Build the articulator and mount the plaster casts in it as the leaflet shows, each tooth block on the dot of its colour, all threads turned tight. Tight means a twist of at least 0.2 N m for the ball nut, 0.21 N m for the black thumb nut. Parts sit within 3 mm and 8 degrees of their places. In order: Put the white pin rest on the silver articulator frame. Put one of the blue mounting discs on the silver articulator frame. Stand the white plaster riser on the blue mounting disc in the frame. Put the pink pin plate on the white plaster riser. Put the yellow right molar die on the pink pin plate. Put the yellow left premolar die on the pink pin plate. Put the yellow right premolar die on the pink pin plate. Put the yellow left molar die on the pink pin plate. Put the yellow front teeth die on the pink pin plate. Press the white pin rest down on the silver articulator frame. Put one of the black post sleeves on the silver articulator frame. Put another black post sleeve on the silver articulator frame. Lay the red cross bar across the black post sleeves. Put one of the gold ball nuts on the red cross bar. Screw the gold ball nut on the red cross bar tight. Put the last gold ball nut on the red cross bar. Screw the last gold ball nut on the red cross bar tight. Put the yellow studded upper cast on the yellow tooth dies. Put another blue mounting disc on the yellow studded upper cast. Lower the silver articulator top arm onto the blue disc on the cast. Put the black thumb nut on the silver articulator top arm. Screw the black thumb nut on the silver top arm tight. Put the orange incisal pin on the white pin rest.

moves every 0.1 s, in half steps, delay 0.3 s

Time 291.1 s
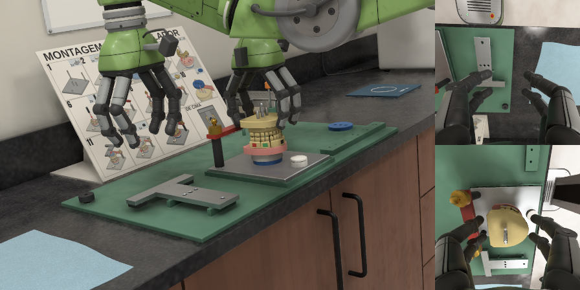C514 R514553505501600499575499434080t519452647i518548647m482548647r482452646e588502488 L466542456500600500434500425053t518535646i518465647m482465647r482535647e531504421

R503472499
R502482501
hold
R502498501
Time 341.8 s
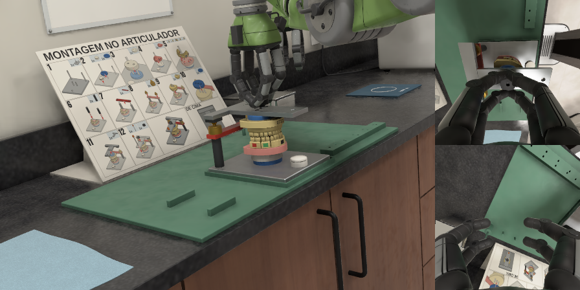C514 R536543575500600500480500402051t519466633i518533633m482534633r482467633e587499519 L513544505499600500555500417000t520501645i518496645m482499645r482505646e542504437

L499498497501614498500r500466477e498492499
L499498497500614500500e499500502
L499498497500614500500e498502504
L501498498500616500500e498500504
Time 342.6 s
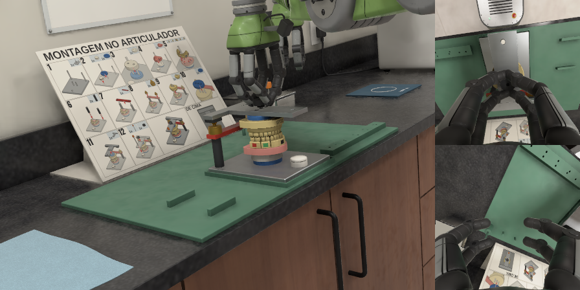C514 R536543575500600500480500402051t519466633i518533633m482534633r482467633e587499519 L513544505500600500411500454000t520500644i518494646m482499644r482505647e542501436

L501498498500616500500e500498500
L501498498500616500500e500500500
L501498498500614500500r500465476e500500500
L501498498500614500500e500500500
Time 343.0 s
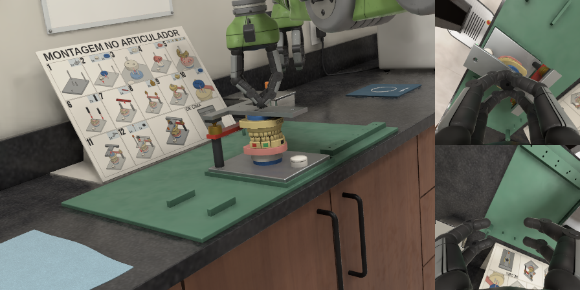C514 R536543575500600500480500402051t519466633i518533633m482534633r482467633e587499519 L513544505500600500406500535000t520500644i518494646m482499644r482506647e542501436

L501498498500616500500e499500502
L499498497500614500500e499502502
L501498498500614500500e500502500
L501498498500614500500r500464475e500502500
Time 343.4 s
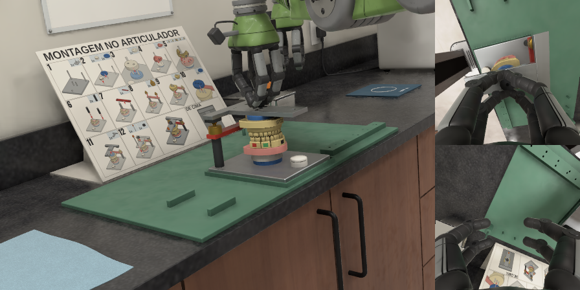C514 R536543575500600500480500402051t519466633i518533633m482534633r482467633e587499519 L513544505500600500463500593000t520499644i518493646m482500644r482506647e542501437

L501496498501616498500e500500500
L501498498501616498500e497500501
L501498498500616500500e499498502
L501496498500608500500r500464475
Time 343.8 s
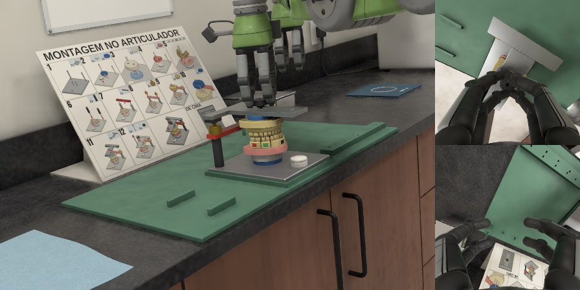C514 R536543575500600500480500402051t519466633i518533633m482534633r482467633e587499519 L513544505499600499544501590000t520499643i518492647m482500644r482506648e542501437

L500496496500568500500t499491494i500526484m500518488r500474483
L500494496t499508501i500506495m500498499r500493494
Lt499519504i500492500m500483503r500509499
Lt499518504i500489500m500482503r500510499
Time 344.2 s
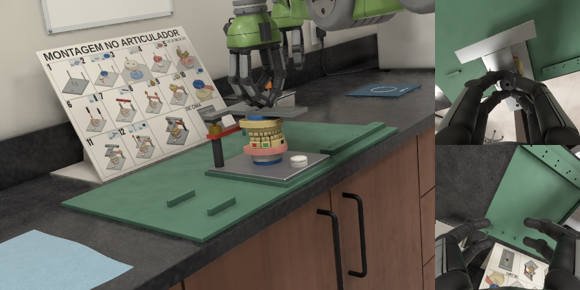C514 R536543575500600500480500402051t519466633i518533633m482534633r482467633e587499519 L513544505500600499595501532000t520498643i518492647m482501644r482507648e543500436

Lt499517504i500486502m500481504r500513501
Li500493501r500507501
Lt500502500m500497500
Lt500499500
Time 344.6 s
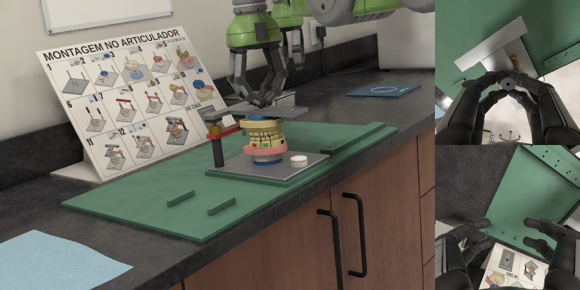C514 R536543575500600500480500402051t519466633i518533633m482534633r482467633e587499519 L513543505499600500596501528013t519515646i518486646m482487646r482514646e543499436

L501502498i500501500
Lt500499500m500501500
hold
L502500496
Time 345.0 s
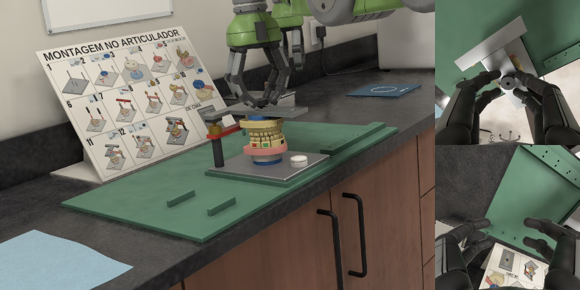C514 R536543575500600500480500402051t519466633i518533633m482534633r482467633e587499519 L513544505499600500596501528022t519519647i518481647m482481646r482519647e543499436

hold
hold
L499498497500456500500
L499498497500408500500
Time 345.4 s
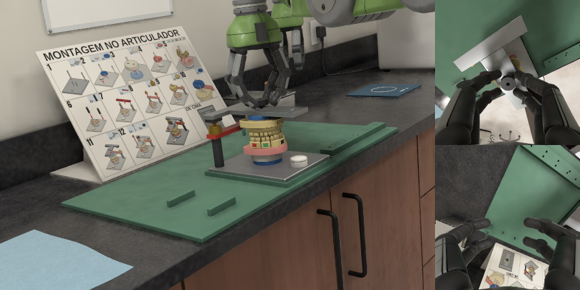C514 R536543575500600500480500402051t519466633i518533633m482534633r482467633e587499519 L513544505499600500596501528020t519519647i518482647m482482646r482519647e543500436

L501500498502388501500
L501500498502386501500
L501498498500386500500e497512505
L501498498500386500500e497502505
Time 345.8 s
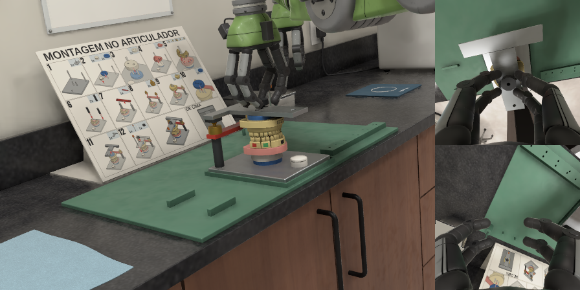C514 R536543575500600500480500402051t519466633i518533633m482534633r482467633e587499519 L513544505500600500576500565020t519519647i518482647m482482646r482519647e542501436

L502500496500386500500e499498502
L502500496500386500500
Re499502502 L501498498500386500500e498500504
L499498497500386500500e498496504
